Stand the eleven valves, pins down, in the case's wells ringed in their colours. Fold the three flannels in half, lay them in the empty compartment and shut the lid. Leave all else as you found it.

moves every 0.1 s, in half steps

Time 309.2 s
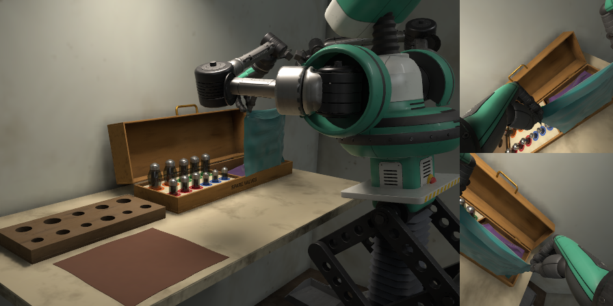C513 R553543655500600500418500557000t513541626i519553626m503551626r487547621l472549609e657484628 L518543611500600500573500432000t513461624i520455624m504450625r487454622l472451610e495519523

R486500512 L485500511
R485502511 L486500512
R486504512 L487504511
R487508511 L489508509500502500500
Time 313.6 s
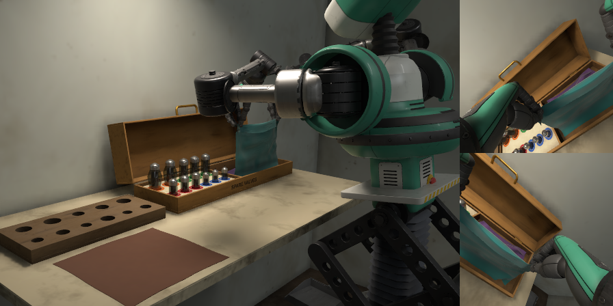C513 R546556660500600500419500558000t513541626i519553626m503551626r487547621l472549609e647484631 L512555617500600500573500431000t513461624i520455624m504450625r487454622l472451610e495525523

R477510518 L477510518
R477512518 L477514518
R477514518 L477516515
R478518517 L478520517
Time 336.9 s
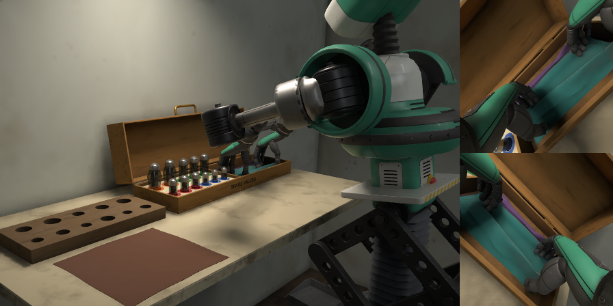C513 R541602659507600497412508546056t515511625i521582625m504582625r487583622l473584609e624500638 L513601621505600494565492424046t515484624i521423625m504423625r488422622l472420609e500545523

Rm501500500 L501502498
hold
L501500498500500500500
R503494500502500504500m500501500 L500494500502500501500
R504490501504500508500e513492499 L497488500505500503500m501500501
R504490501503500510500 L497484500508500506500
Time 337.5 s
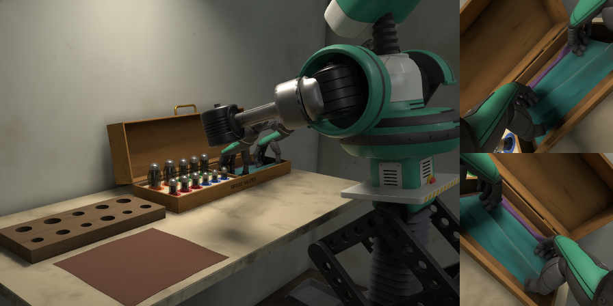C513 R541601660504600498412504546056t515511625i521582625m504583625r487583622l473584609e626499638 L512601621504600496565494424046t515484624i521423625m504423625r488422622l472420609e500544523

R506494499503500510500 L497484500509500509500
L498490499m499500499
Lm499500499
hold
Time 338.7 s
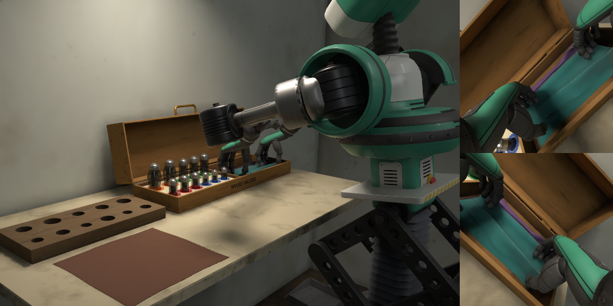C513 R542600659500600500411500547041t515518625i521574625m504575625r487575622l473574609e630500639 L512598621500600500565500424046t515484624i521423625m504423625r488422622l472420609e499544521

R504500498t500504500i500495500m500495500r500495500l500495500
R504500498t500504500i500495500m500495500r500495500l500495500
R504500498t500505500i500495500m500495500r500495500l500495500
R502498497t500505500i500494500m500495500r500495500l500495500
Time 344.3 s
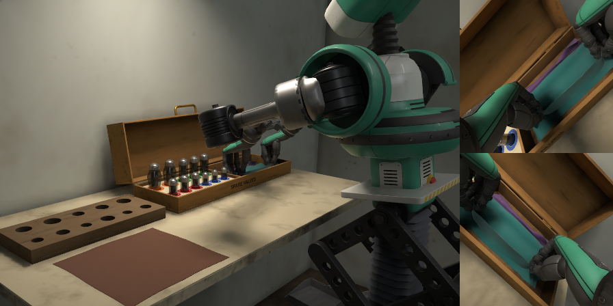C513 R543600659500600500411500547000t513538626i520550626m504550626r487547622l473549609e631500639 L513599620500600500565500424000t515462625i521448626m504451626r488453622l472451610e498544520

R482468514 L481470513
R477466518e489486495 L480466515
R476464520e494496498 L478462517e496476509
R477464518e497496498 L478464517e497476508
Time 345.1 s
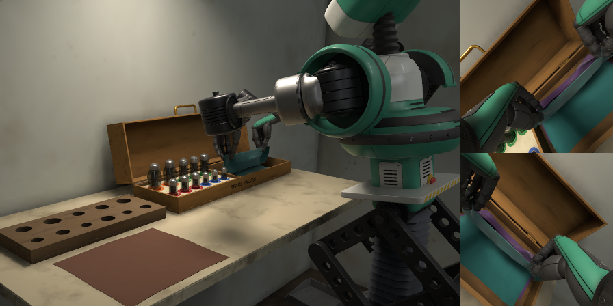C513 R535585665500600499411500546000t513538626i520550626m504550626r487547622l473549609e628495637 L505584626500600500565500424000t515462625i521448626m504451626r488453622l472451610e498537524

R503452500 L502452497
R513450492502500501500 L513450489
R520450485 L520450482
R526452481 L524450480e490476493
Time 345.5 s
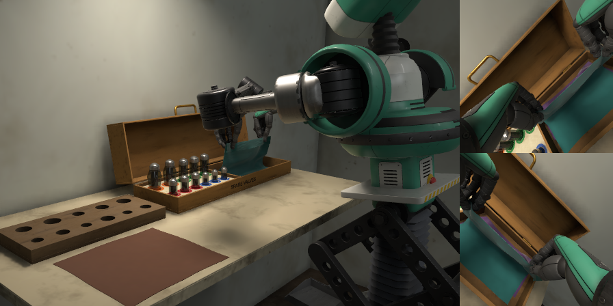C513 R536575664499600500411499546000t514538626i520550626m504550626r487547622l473549609e633491636 L507574624500600500565500424000t515462625i521448626m504451626r488453622l472451610e497533524

R527454480 L524454480500500500500e492476494
R526454481 L524456480e493480493
R526454481 L524454480
R527454480 L524452480
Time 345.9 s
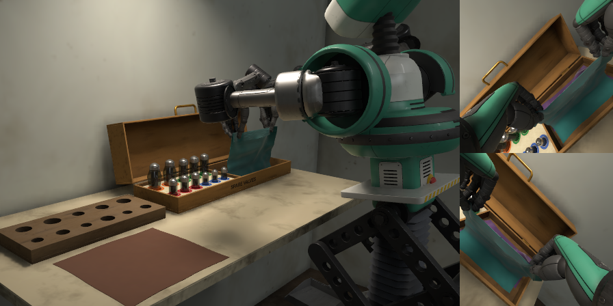C513 R541565660499600500411499546000t514538626i520550626m504550626r487547622l473549609e642488634 L512564620500600500565500424000t515462625i521448626m504451626r488453622l472451610e495529522

R527454480500500497500 L524452480
R526452481 L524454480
R524452483 L523452482500500500500
R524454483 L523452482
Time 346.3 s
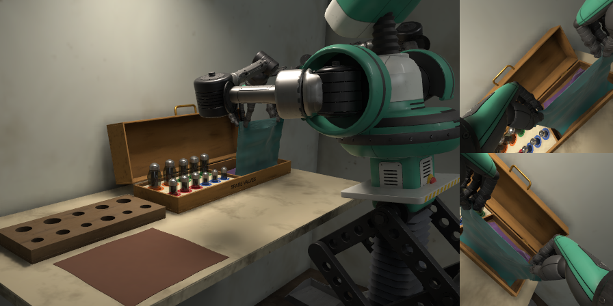C513 R547555656500600500411500547000t514538626i520550626m504550626r487547622l473549609e649486631 L517554616500600500565500424000t515462625i521448626m504451626r488453622l472451610e495525522

R526456481 L524454480
R526458481 L524458480
R528470481 L527470480e498480499
R529484479 L527484480
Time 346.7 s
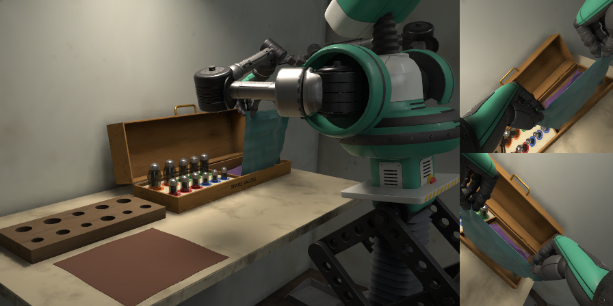C513 R552547652500600500411500546000t514538626i520550626m504550626r487547622l473549609e657486629 L522546612500600500565501424000t515462625i521448626m504451626r488453622l472451610e495522522

R529494479 L528494478
R529498479 L528498478
R526502481 L524500480
R519502484 L519500484
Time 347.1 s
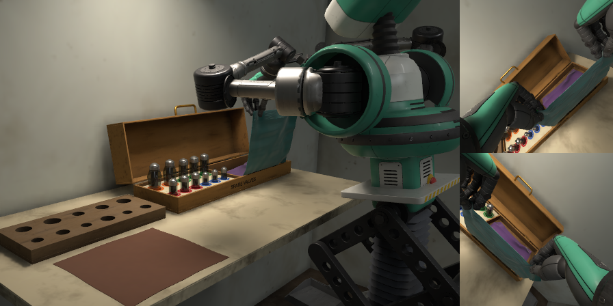C513 R557546647500600500411500546000t514538626i520550626m504550626r487547622l473549609e663489628 L527545608500600500565501424000t515462625i521448626m504451626r488453622l472451610e495521522

R511500491 L510500490
hold
hold
hold
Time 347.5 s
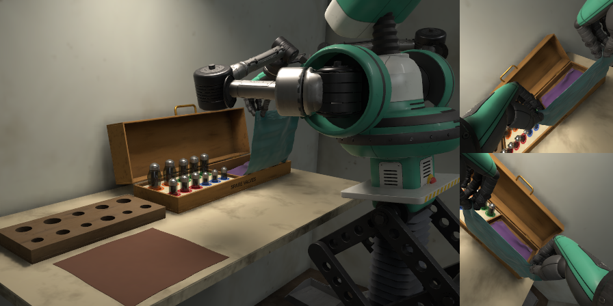C513 R559546646500600500411500547000t514538626i520550626m504550626r487547622l473549609e665490628 L529545607500600500565500424000t515462625i521448626m504451626r488453622l472451610e494521522

hold
hold
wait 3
R500500503 L499500502
R497500505 L496500502 B499500500
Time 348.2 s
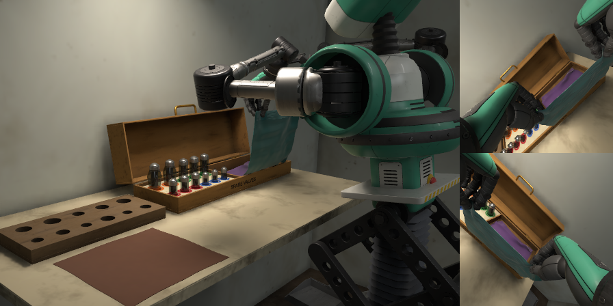C513 R559546646500600500411500546000t514538626i520550626m504550626r487547622l473549609e665490628 L529545607500600500565500424000t515462625i521448626m504451626r488453622l472451610e495521522

R495500507 L494500505 B497500500
R493498507 L491500506 B495500500
R491498509 L490498507 B493500500
R489500512 L489498509 B491500500
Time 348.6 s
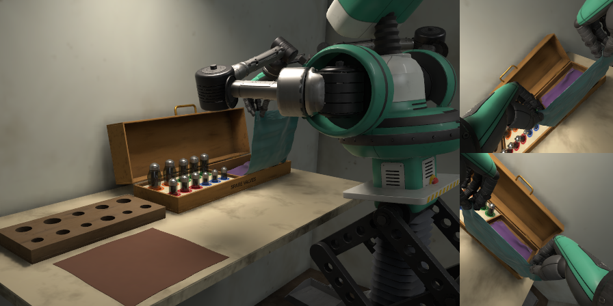C513 R559546646500600499411500546000t514538626i520550626m504550626r487547622l473549609e664489627 L528546607500600500565500424000t515462625i521448626m504451626r488453622l472451610e496521521

R485500514 L486500512 B490500500
R484498516 L482500514 B489500500
R480498518 L478500517 B488500500
R479500519 L477500518 B487500500
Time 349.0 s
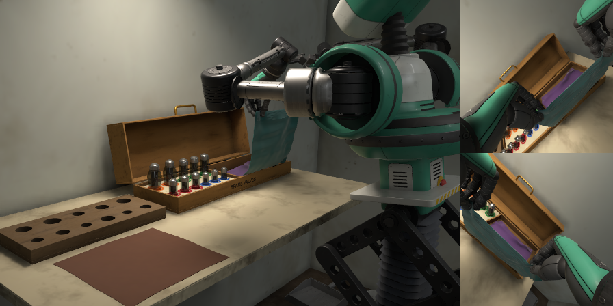C513 R559546646500600499411501546000t514538626i520550626m504550626r487547622l473549609e664487625 L528546607500600500565500424000t515462625i521448626m504451626r488453622l472451610e500521519

R479500519 L477498518 B486500500
R478498521 L476500520 B484500500
R477498523502500501500 L475500521 B484500500
R477500523 L475500521 B483500500
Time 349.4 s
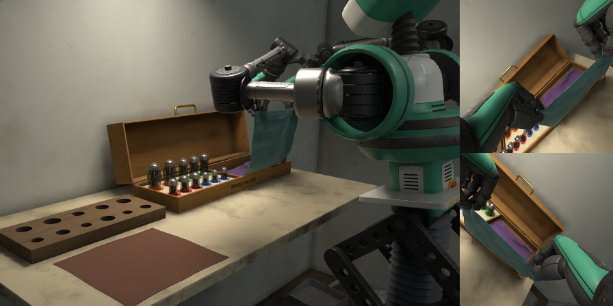C513 R559546646500600500411501546000t514538626i520550626m504550626r487547622l473549609e663485621 L528546607500600500565500424000t515462625i521448626m504451626r488453622l472451610e505521515

R474500523 L474498523 B483500501
R473500525 L474500523e504492505 B483500501
R474498526 L472498522 B483500500
R473500525 L472500522 B483500500
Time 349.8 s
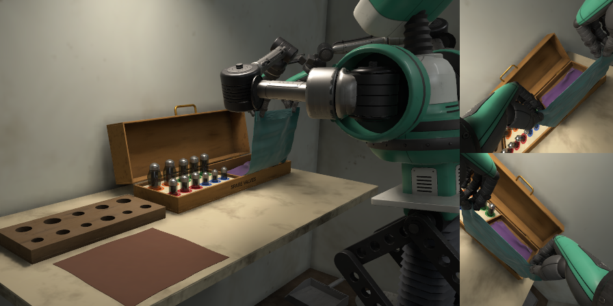C513 R558546646500600500411500546000t514538626i520550626m504550626r487547622l473549609e661484617 L528545607500600500565500424000t515462625i521448626m504451626r488453622l472451610e511520512

R474500523 L474500523 B483500500
R475500524 L475500521 B484500500
R475500524 L475500521 B484500500
R477500523 L475500521 B485500500
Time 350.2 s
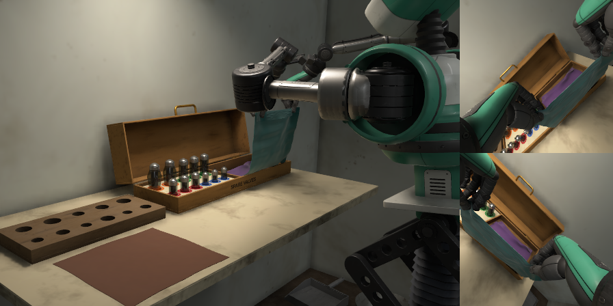C513 R558546646500600500411500546000t514538626i520550626m504550626r487547622l473549609e660484614 L529546607500600500565500424000t515462625i521448626m504451626r488453622l472451610e518520509

R479500519 L476498520 B486500500
R480498518 L478498517 B487500500
R480498518 L480500515 B487500500
R484500516 L482500514 B489500500
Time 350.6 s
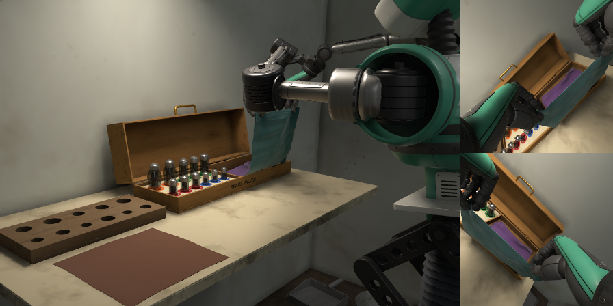C513 R558546646500600500411500546000t514538626i520550626m504550626r487547622l473549609e659485610 L528546607500600500565500424000t515462625i521448626m504451626r488453622l472451610e523520507

R486500512 L484498513 B490500500
R487500511 L486498512 B492500500
R490500510 L487500511 B493500500
R494500508 L491498506 B495500500
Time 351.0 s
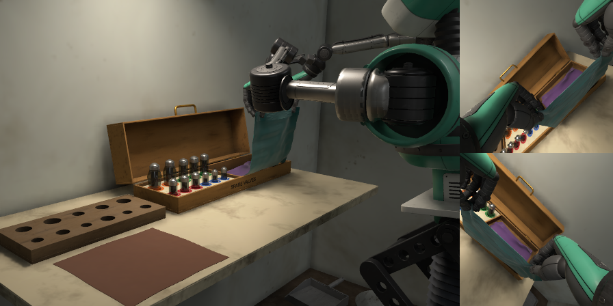C513 R558546646500600500411500546000t513538626i520550626m504550626r487547622l473549609e659486608 L529546607500600500565500424000t515462625i521448626m504451626r488453622l472451610e527520507

R495500507 L495498504
L496498502 B499500500
hold
hold
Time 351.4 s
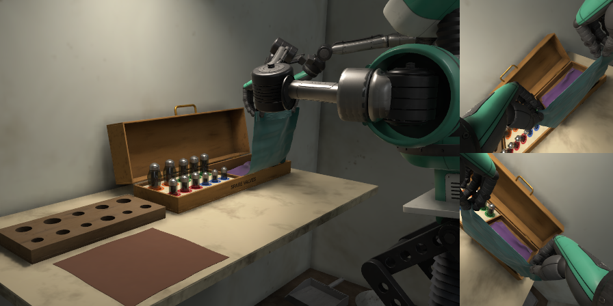C513 R558546647500600500411500547000t514538626i520550626m504550626r487547622l473549609e659486608 L528546607500600500565500424000t515462625i521448626m504451626r488453622l472451610e528519506

hold
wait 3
L500500500
hold
hold
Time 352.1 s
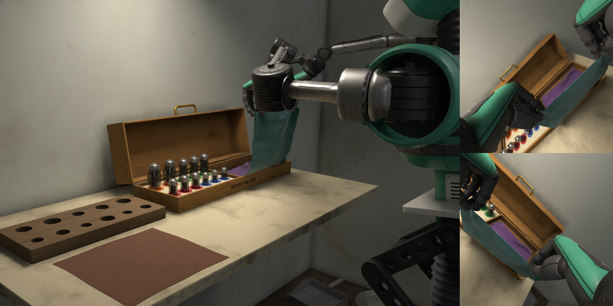C513 R558546647500600500411500547000t514538626i520550626m504550626r487547622l473549609e659486608 L528546607500600500565500424000t515462625i521448626m504451626r488453622l472451610e528519507

hold
R500500500 L501500498
R501510498 L502510497
R505522496 L503520495
R508530496 L505528496
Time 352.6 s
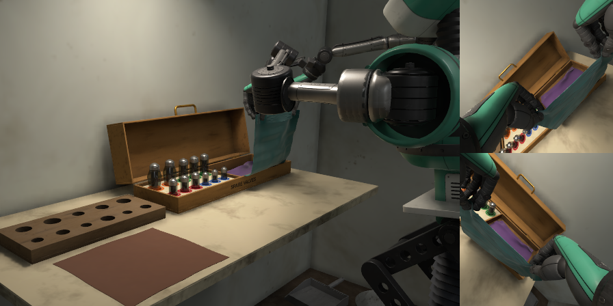C513 R559549646500600500411500546000t513538626i520550626m504550626r487547622l473549609e659486608 L529548607500600500565500424000t515462625i521448626m504451626r488453622l472451610e528521506

R507532497 L505532496
R508534496 L506534495
R508534496 L506534495
R508530496 L506532495
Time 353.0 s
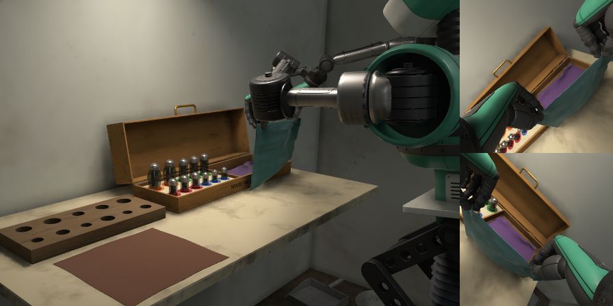C513 R560557645500600500411500547000t513538626i520550626m504550626r487547622l473549609e660488609 L530556606500600500565500424000t515462625i521448626m504451626r488453622l472451610e527524505

R506526495 L506528495
R507524493 L507524493
R511524491 L510522490
R519520487 L519520484500502500500
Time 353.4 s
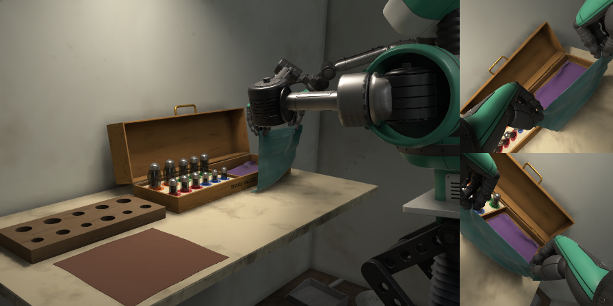C513 R562562644500600500411500546000t514538626i520550626m504550626r487547622l473549609e660489609 L532561604500600500565500424000t515462625i521448626m504451626r488453622l472451610e526527504

R526516481 L525520479
R531516478 L529518476e492506487
R531516478 L529516476
R531520478 L526516477
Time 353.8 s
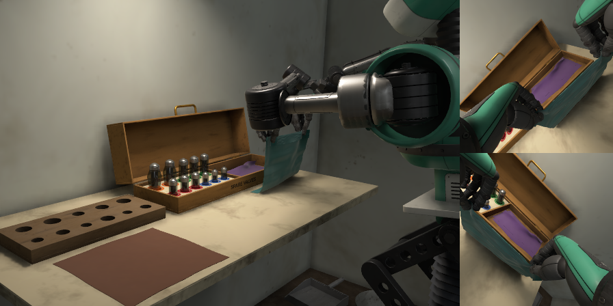C513 R568566639500600500411500546000t514538626i520550626m504550626r487547622l473549609e666488609 L538565600500600501565501424000t515462625i521448626m504451626r488453622l472451610e525529501

R528520478 L526522477
R528526478 L528526478
R530530479 L528530478
R530534479 L528532478
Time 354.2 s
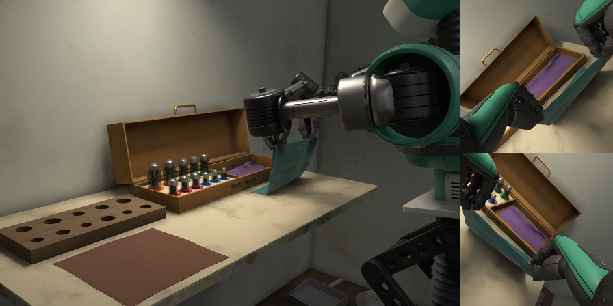C513 R574571634500600500411500546000t514538626i520550626m504550626r487547622l473549609e671488609 L544571595500600500565500424000t515462625i521448626m504451626r488453622l472451610e524533498

R527534480 L528534478
R527536480 L525536479
R527536480 L525538479
R527536480 L525536479e499512492
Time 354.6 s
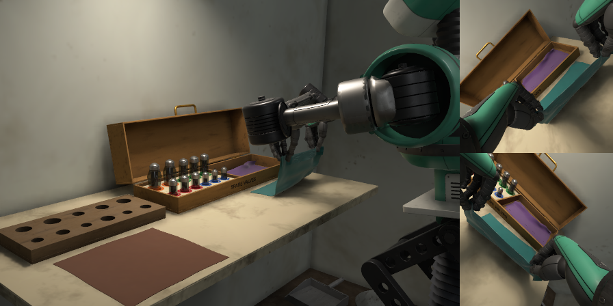C513 R579579630500600501411500546000t514538626i520550626m504550626r487547622l473549609e674490609 L549578591500600500565500424000t515462625i521448626m504451626r488453622l472451610e524537496

R527536480 L525536479
R528536478 L525536479
R528538478 L528536478
R527538480 L528536478
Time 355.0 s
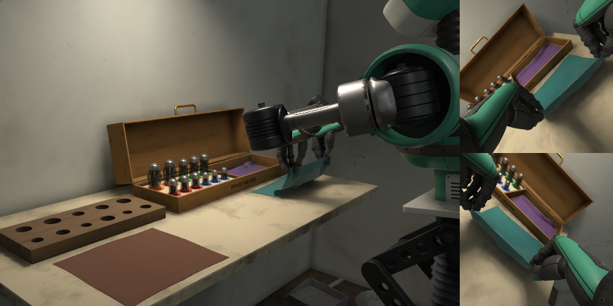C513 R584587626500600501412500547000t513538626i520550626m504550626r487547622l473549609e678494610 L555586586500600500565500424000t515462625i521448626m504451626r488453622l472451610e524540495

R526536481 L527536480
R527536480 L525536479
R527536480 L525536479
R527536480 L526538477e503514495
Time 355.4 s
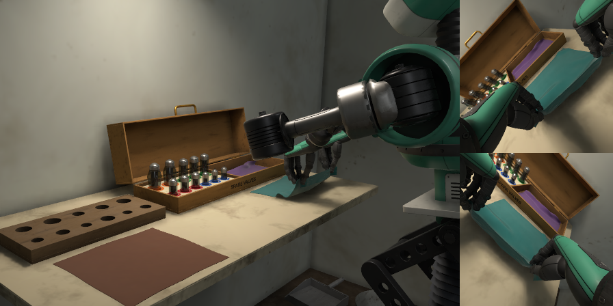C513 R590595622500600501412500547000t514538626i520550626m504550626r487547622l473549609e683501610 L560594582500600500565500424000t515462625i521448626m504451626r488453622l472451610e525545493

R527536480 L528536478
R527536480 L525536479
R524534480 L525534479
R519526484 L519528484
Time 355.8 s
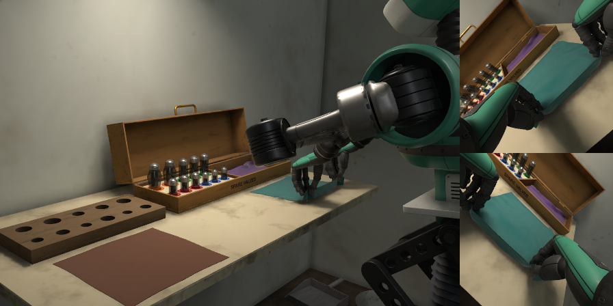C513 R595602617500600501412500547000t513538626i520550626m504550626r487547622l473549609e687507610 L565601578500600500565500424000t515462625i521448626m504451626r488453622l472451610e526548492

R515518489497500500500 L513518489
L507510493
hold
R500500500
hold
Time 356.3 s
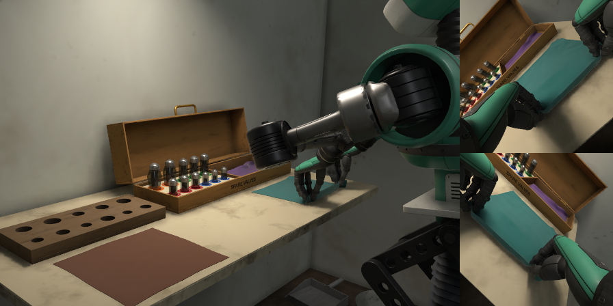C513 R596604616500600500412500547000t513538626i520550626m504550626r487547622l473549609e689509610 L566603577500600500565500424000t515462625i521448626m504451626r488453622l472451610e527550492

hold
Rt503520493i500489496m501497498r500501500l499501501 Lt501483493i499510496m500504497r500498500l500499500
Rt502507497i501504501m500506500r499510501l498509501 Lt501495497i500499499m499494499r499489501l498491501
Rt501490499i501515501m500513500r499521500l499521501 Lt500510499i500485501m500486500r499480501l498481501
Rt501482499i500521500m500517500r499521500l500523500 Lt500517500i499482500m500483500r499477501l500477500
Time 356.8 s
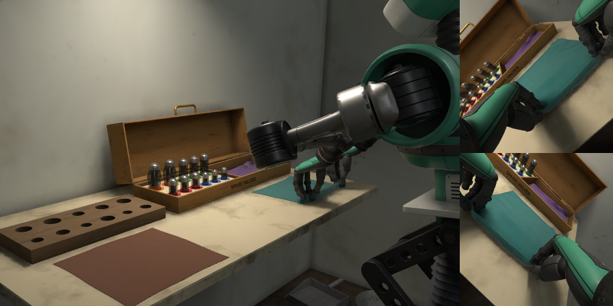C513 R596604616500600500412500547001t514539624i521555627m504556625r486557623l471559610e689509610 L566603577500600500565500424003t516462623i522445626m504445625r487442623l470442611e527550492

Rt501481499i499519498r501515499l501515499 Lt499518501i499484500r501486499l502485499
Rt500489500i500511499m500511500r501507499l501507499 Lt500509500i500491499m500489500r501493499
Rt500497500i500503500m500506500l501502499 Lt500503500l501497499
hold
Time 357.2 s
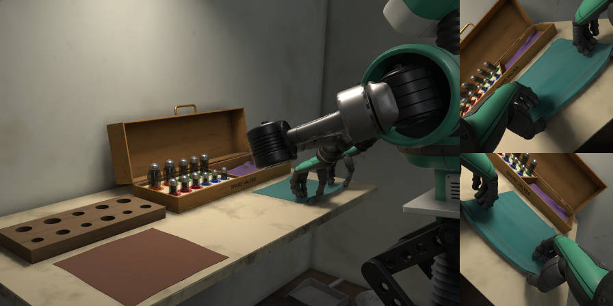C513 R596604616500600500412500547036t515521624i521573626m504572625r487572621l472574609e689509610 L566603577500600500565500424035t515479624i521428625m504429625r487428622l472426609e527550492

hold
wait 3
R501500498
R502498497 L503498500
R504496498 L504496498
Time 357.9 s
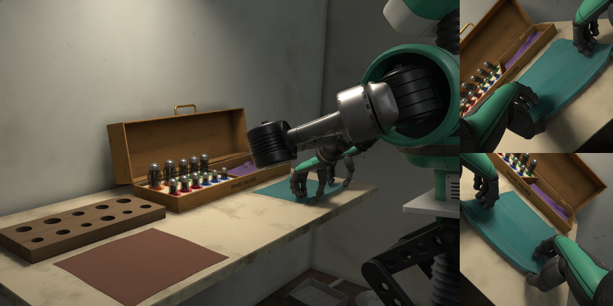C513 R597604616500600500411500547036t515521624i521572626m504572625r487572621l472574609e689509610 L566603577500600500565500424037t515479624i521428625m504428625r487427622l472425609e527550492

R504492498 L505490496
R501486498 L501484498
R499478502 L496478502
R493472507 L491474506
